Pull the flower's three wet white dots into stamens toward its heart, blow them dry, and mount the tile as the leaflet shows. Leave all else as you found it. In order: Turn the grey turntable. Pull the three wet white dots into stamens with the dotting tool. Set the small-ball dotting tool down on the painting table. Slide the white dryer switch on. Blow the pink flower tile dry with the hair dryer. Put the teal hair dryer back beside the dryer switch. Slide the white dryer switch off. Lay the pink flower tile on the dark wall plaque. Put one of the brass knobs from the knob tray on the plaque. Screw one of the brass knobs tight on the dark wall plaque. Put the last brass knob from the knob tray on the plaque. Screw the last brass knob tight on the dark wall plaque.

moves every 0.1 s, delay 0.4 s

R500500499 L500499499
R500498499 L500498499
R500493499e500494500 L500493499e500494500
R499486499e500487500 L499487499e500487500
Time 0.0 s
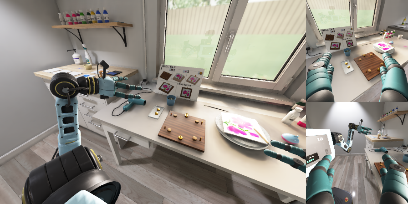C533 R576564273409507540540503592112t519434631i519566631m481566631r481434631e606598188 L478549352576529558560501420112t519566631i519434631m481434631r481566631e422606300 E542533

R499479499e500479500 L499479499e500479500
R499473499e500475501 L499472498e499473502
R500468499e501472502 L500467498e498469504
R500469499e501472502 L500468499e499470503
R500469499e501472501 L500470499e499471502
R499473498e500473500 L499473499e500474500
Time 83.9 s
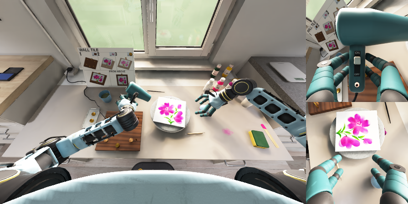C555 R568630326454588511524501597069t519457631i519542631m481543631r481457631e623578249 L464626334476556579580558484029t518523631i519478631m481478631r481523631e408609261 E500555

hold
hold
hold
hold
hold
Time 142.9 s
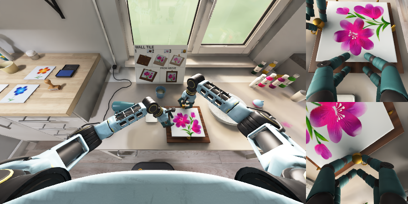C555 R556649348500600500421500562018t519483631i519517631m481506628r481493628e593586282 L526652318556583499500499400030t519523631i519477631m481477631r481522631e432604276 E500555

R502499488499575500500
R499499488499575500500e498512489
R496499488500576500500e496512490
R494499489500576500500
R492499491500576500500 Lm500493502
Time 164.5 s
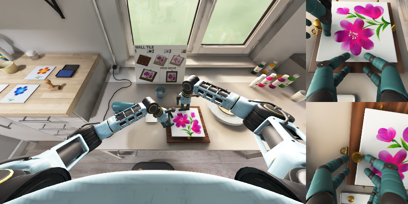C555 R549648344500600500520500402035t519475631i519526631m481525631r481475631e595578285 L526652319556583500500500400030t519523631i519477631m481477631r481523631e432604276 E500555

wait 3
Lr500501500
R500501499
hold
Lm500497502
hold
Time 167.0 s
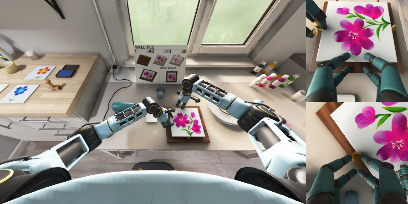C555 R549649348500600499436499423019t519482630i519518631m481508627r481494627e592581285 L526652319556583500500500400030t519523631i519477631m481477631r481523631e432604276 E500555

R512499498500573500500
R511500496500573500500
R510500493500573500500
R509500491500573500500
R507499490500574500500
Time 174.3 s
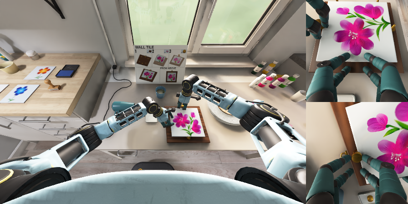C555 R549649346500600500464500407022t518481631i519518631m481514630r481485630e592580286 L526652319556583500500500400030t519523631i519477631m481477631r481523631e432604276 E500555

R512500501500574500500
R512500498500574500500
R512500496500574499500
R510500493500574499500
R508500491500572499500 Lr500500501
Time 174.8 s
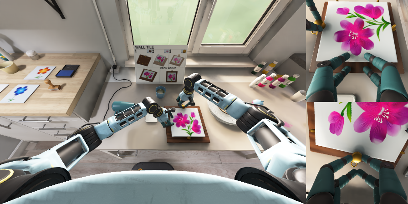C555 R552649350500600500401500487019t518483630i519517631m481506627r481493627e591583285 L526652319556583500500500400030t519523631i519477631m481477631r481523631e432604276 E500555

R506500491500564500500
R504501492500554500500
R502501492500546500500e503505493
R501501492500543500500
R500500493500542500500
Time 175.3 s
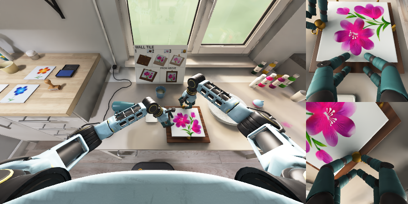C555 R557649348500600500441500581018t518482630i519516631m481506627r481493627e593587281 L526652319556583500500500400030t519523631i519477631m481477631r481523631e432604276 E500555

R500500493500542500500
R499500493500542499500t500510497i500484494
R498500493500542499500
R497501493500542500500
R496501494500542500500
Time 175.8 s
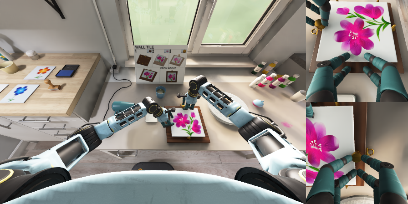C555 R558649344500600500508500600018t518482630i519516631m481506627r481493627e594589277 L526652319556583500500500400030t519523631i519477631m481477631r481523631e432604276 E500555

R495501494500542500500
R495500495499542500500 Lm500499500
R494500496500538500500 Lr500500499
R495500497500533500500e494505499 Lr500500499
R496500498500522500500 Lr500500501
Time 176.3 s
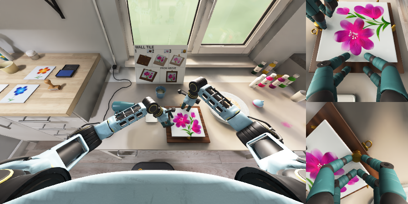C555 R557649342500600500564500577018t518482631i519516631m481506627r481493627e593593274 L526652319556583500500500400030t519523631i519477631m481477631r481523631e432604276 E500555

Lm500499501r500500501
hold
hold
hold
R500500500500495500500t500505498i500492497m500497499r500503499 Lr500500501
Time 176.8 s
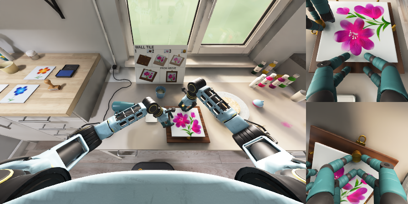C555 R555649340500600500594500535018t518482631i519516631m481506627r481493627e591596273 L526652319556583500500500400030t519523631i519477631m481477630r481523631e432604276 E500555

R501500501500488500500t500499500i500499500m500501500r500501500
R504500502500471500500t500498500i500502500m500502500r500498500
R506499504500456500500t500496500i500504500m500504500r500496500
R507499505500444500500t500492500i500507499m500512501r500488501
R507498507500440500500i500507500m500514503r500486503 Lm500499502
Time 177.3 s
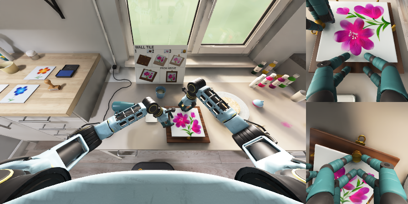C555 R555649340500600500594500535019t518482631i519517631m481506627r481493627e590596273 L526652319556583500500500400030t519523631i519477631m481477631r481523631e432604276 E500555

R505499508500439500500t500497500i500505500m500513503r500488503
R504499509500439500500i500502500m500509502r500492502
R502500509500438500500r500495501 Lm500499501
R500500509500438500500
R498501509500438500500
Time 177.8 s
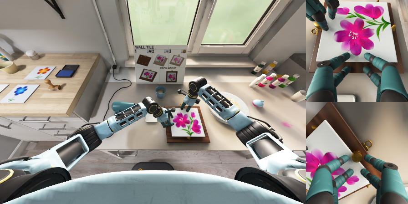C555 R557649342500600500552500586035t518474631i519524631m481518629r481482629e593593275 L526652319556583500500500400030t519523631i519477631m481477631r481523631e432604276 E500555

R496502508500441500500
R495502507500450500500r500499500
R496500505500462500500
R498500503500477500500 Lr500499500
Lm500498500
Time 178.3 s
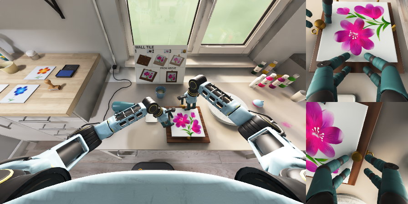C555 R558649346500600500466500594035t518474631i519526631m481525631r481476631e594588279 L526652319556583500500500400030t519523631i519477631m481477631r481523631e432604276 E500555

hold
hold
hold
R499500499t500511500i500489500m500489500r500511500
R499501498 Lm500499501
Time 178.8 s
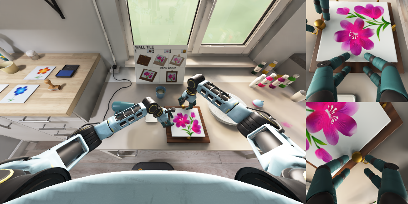C555 R557649348500600500429500571035t518474631i519526631m481525631r481475631e592586281 L526652319556583500500500400030t519523631i519477631m481477631r481523631e432604276 E500555

Rt500511500i500488500m500489500r500511500
R500500499500501500500t500504498i500493497m500494497r500507497e502497501
R501500499500507500500t500511495i500480491m500484492r500516492
R501500498500515500500t500518490i500469482m500476485r500525485
R502500496500525500500t500518491i500469483
R502499495500532500500t500521490i500467482m500481489r500519489 Lm500499501
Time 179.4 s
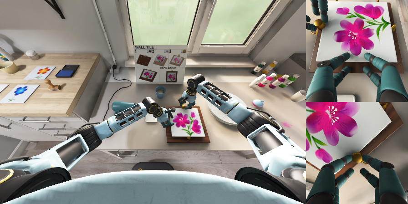C555 R556649348500600500430500571020t518483632i519519632m481514631r481486631e593587281 L526652319556583500500500400030t519523631i519477631m481477631r481523631e432604276 E500555

R502499495500536500500t500520492m500482490
R502499494500537500500
R502499494500537500500
R501499494500535500500
R501499496500526500500
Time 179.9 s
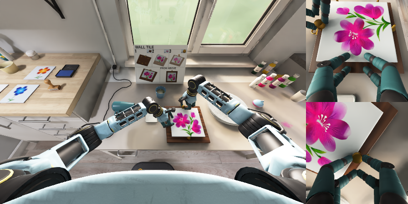C555 R557650346500600500453500588017t518484629i519517631m481505626r481495626e593587280 L526652318556583500500500400030t519523631i519477631m481477631r481523631e432604276 E500555

hold
R500499499
hold
hold
R500499498500509500500
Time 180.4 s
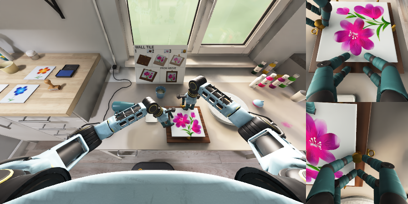C555 R558650345500600500498500600017t518484630i519517631m481505626r481495626e594589278 L526652318556583500500500400030t519523631i519477631m481477631r481523631e432604276 E500555

R500499497500519500500
R500499495500532500500 Lr500500501
R499499494501537500500
R499499495501530500500
hold
hold
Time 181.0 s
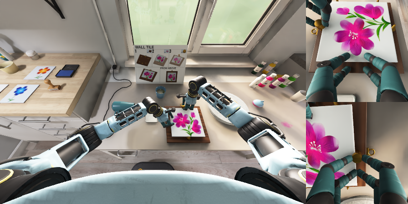C555 R558650344500600500508500600017t518484630i519517631m481505626r481495626e594590277 L526652318556583500500500400030t519523631i519477631m481477631r481523631e432604276 E500555

R500499499500502500500
hold
hold
hold
Rt501511496i499483493m500490495r500510495
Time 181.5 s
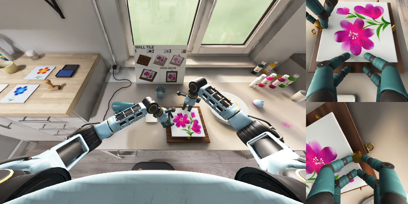C555 R557650343500600500542500591017t517483630i519517631m481505626r481495626e593592275 L526652318556583500500500400030t519523631i519477631m481477631r481523631e432604276 E500555

R499499499500500500500t500501500i500499500m500499500r500499500
Rt500498500i500502500m500502500r500498500
Rt500496500i500503500m500504500r500496500
Rt500493500i500505500m500511502r500490502 Lm500500501
Rt501494500i500506499m500513503r500488503 Lr500501500
Rt501497500i500503499m500512503r500488503
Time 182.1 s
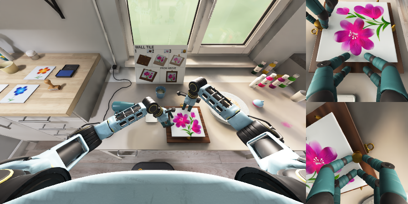C555 R557649342500600500542500591020t517482631i519519631m481506627r481493627e593592275 L526652318556583500500500400030t519523631i519477631m481477631r481523631e432604276 E500555

Ri500501500m500509502r500491502
Rm500506502 Lm500499501
Rr500496501 Lr500499500
R500499500 L498501499
R500497500 L498493499
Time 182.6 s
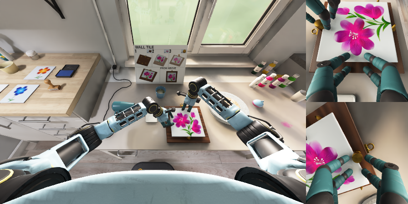C555 R557649342500600500542500591033t518476631i519525630m481520630r481481630e593592275 L526652319556583500500500400030t519523631i519477631m481477631r481524631e432604276 E500555

R500491500 L493481499
R499482499 L486466500e483491507
R495471498 L475457498m500500499
R487462498500501500500e500490510 L465455496500500501500
R473464498500508500500 L456462492500501502500
R455476498500518500500 L447473488500501504500
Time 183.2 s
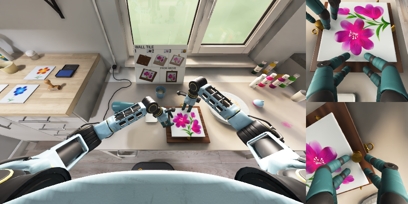C555 R559647342500600500542500591033t518476631i519524631m481524631r481476631e595590274 L528648318556583500500500400030t519523631i519477631m481476632r481523631e433602274 E500555

R441489497499529500500 L442483484499501505500
R434496496499538500500 L438490481499500506500
R431498496500544500500 L437494479499500507500
R431499496501547500500 L437495479499500507500
R432500496501548500500 L438496479499501508500
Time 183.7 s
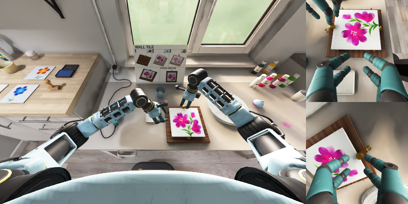C555 R552635341500600500549500587033t518476631i519524631m481524631r481476631e594588278 L513632316554584501500501400030t519523631i519477631m481477631r481523631e419598275 E500555

R433502496501548500500 L440496480499501507500
R437508496500548500500e446502504 L447497482499501506500
R444517496501547500500 L458497486500500505500
R455523497501542500500 L472498490
R468524497501533500500 L486499494
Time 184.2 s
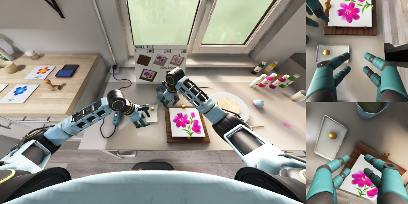C555 R522635341500600500590500543033t518476631i519524631m481524631r481476631e571595284 L486630309547588500500500400030t519523631i519477631m481476631r481523631e398593266 E500555

R480518498501522500500
L500499499499500501500
hold
hold
Rt500500501
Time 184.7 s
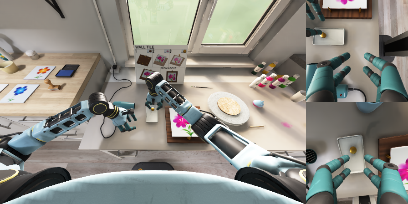C555 R500642340501600499598499481033t518476631i519524631m481524631r481476631e552596284 L470630304542591500500500400030t519523631i519477631m481476631r481523631e386584257 E500555

R501500499
R501502499 L500500499
R501510499500500501500
R502519500
R502526500
R502528501
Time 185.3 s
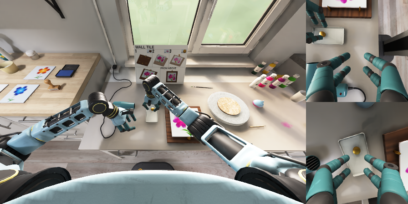C555 R498644340501600500596499472033t518476631i519524631m481524631r481476631e549596283 L469630304541591500500500400030t519523631i519477631m481476631r481523631e386584258 E500555

R501525500
R501519499
R501511499501500501500
hold
hold
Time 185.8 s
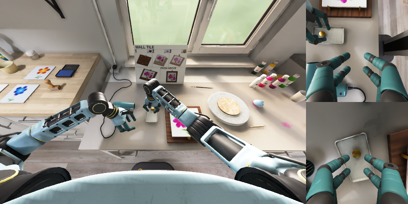C555 R498652340500600499596500472033t518476631i519524631m481524631r481476631e548597282 L469630304541591500500500400030t519523631i519477631m481476631r481523631e386584258 E500555

R501501499
Rm500501500
hold
Rt500506500i500490500m500495500r500510500
hold
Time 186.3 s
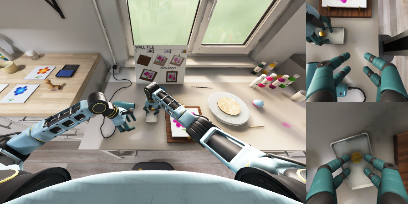C555 R498657341499600500596501472032t518476631i519524631m481524631r481476631e547598282 L469630304541591500500500400030t519523631i519477631m481476631r481523631e386584258 E500555

Rt500506500i500495500r500505500
Rt500506500i500498500m500495500r500504500
Rt500501499i500500499m500495500
Rt500502499i500497499m500499500r500501500
Rt500505498i500491497m500495498r500506498
Rt500510497i500486496m500491496r500511496
Rt500511496i500484494m500488495r500513494
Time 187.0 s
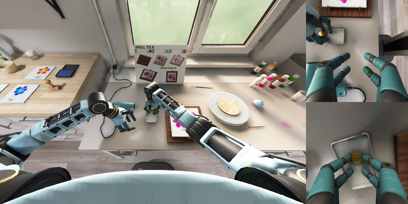C555 R498657341499600501596501472022t518481632i519519631m481518631r481484631e547598282 L469630304541591500500500400030t519523631i519477631m481476631r481523631e386584258 E500555

Rr500509496
Rt500510497
Rm500496499
hold
hold
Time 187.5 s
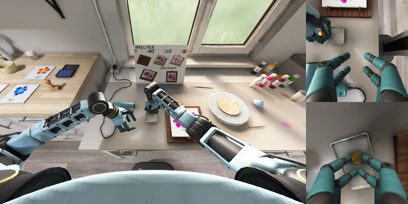C555 R498657341499600500596501472019t518483631i519518631m481508627r481495627e547598282 L469630304541591500500500400030t519523631i519477631m481476631r481523631e386584258 E500555

R501498499
R501494499
R501489499
R501485499
R501481499
R501478499
R501475499500498500500
R501474499500494500500e505494507
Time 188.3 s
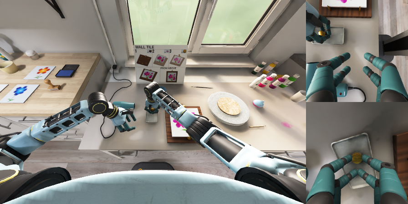C555 R498656340499600500596501472019t518483631i519517631m481508628r481495627e548598281 L469630304541591500500499400030t519523631i519477631m481476631r481523631e386584257 E500555

R502474497500487500500
R504474496500480500500
R508476492500470500500
R511478489499462500500
R515482485499452499500
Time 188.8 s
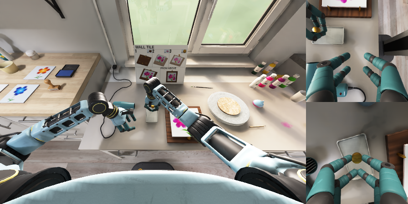C555 R498647340499600500597501474019t518483631i519517631m481508628r481495627e549597282 L469630304541591500500500400030t519523631i519477631m481476631r481523631e386584257 E500555

R518487482499444500500e529496504
R520492479500437500500e534496503
R521496478499433500500
R522499477499431500500
R522500477499431500500
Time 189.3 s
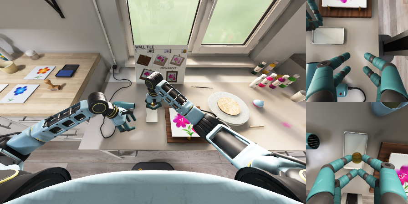C555 R501637337499600500599501517019t518483631i519517631m481508628r481495627e555596284 L469630304541591500500500400030t519523631i519477631m481476631r481523631e386584257 E500555

R522500477499431500500
R522500477499431500500
R522500477499431500500
R522500477499431500500
R522500477499431500500e532484498
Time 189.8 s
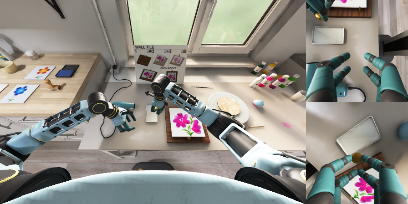C555 R509636329500600500544500590019t518483631i519517631m481508628r481495627e570595284 L469630304541591500500499400030t519523631i519477631m481476631r481523631e386584257 E500555

R522500477499431499500
R522500478499431500500
R522500477499431500500
R522500477499431500500
R522500477499431500500
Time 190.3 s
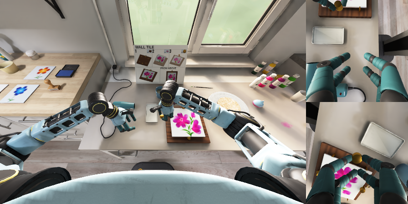C555 R517636319500600500449500586019t518483631i519517631m481508628r481495627e584590283 L469630304541591500500499400030t519523631i519477631m481476631r481523631e386584257 E500555

R522500477500431499500
R522500477500431500500 L502500499
R521500477499431500500 L509501501
R521499477499431500500 L520503504500500498500
R521499477499431499500 L535506509501501497500
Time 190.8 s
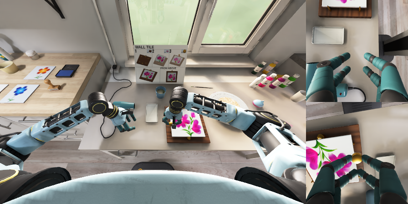C555 R526636310500600500400500504019t518483631i519517631m481508628r481495627e596584280 L469630304541591500500500400030t519523631i519477631m481476631r481523631e386584258 E500555

R522500477500432499500 L548509513501501495500
R522500478500433500500 L558511516501500494500
R521500478500435500500 L562512517501500494500
R520499479499440500500 L564512517501500494500
R517499480499446499500 L564511517501500494500
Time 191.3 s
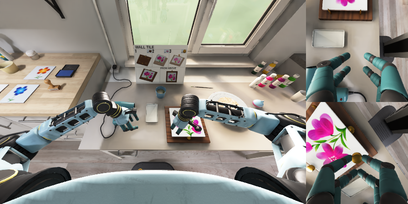C555 R535636301500600501443501418019t518483631i519517631m481508628r481495627e607576275 L474631305542591499500499400030t519523631i519477631m481476631r481523631e390588261 E500555

R515499483500455500500 L563511516501500493500
R512500485500464500500 L562512516501500493500
R509500489500475500500 L556517514501500494500e545507514
R506500492499484500500 L549522510e540505510
L537528506501499497500
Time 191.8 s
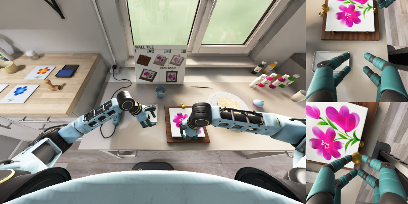C555 R543636292500600501530501404019t518483631i519517631m481508628r481495627e615570267 L499636312549587499499499400030t519523631i519477631m481476631r481523631e409598271 E500555

R501499497500496500500 L526530503
L514526500
L506520499
L501514499
L500511499
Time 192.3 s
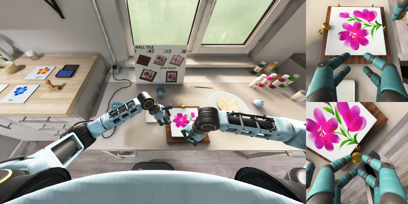C555 R549634287499600500563501422019t518483631i519517631m481508628r481495627e620565262 L524642317555584499499499400030t519523631i519477631m481476631r481523631e430600276 E500555

L499507499
hold
Lr500501501
Lm500501501
hold
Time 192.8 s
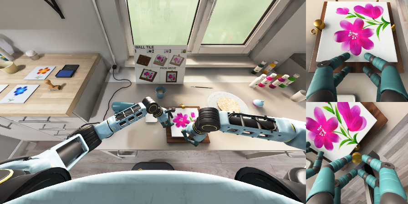C555 R547636288499600501563501423019t518483631i519517631m481508628r481495627e618566262 L526652318556583499499500400030t519523631i519477631m481477631r481523631e432604276 E500555

hold
R501507502
R503515504 Lr500501501
R504522505
R504524504
R502522502e497504503
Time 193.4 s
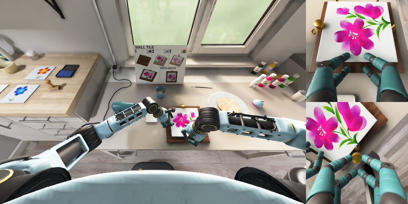C555 R548636288499600501563501423019t518483631i519517631m481508628r481495627e618567263 L526652319556583500499500400030t519523631i519477631m481477631r481523631e432604276 E500555

R501518501
R500511500
Lr500502501
hold
hold
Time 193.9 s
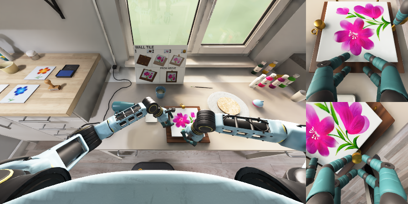C555 R549645290499600500563501423019t518483631i519517631m481508628r481495627e618569263 L526652319556583500499500400030t519523631i519477631m481477631r481523631e432604276 E500555

R500500500
R500501500
R500503500
R500504499
R500504499
R500503499
R500503500
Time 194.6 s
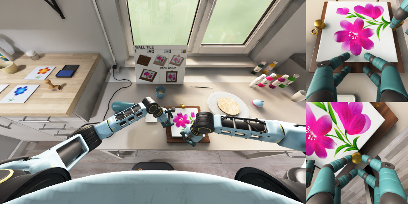C555 R549647290499600501563501423019t518483631i519517631m481508628r481495627e617569263 L526652319556583500499500400030t519523631i519477631m481477631r481523631e432604276 E500555

hold
hold
hold
R499501501500510500500t500511496i500483494m500495498r500504498 Lr500502502
R498501503500522500500r500505498
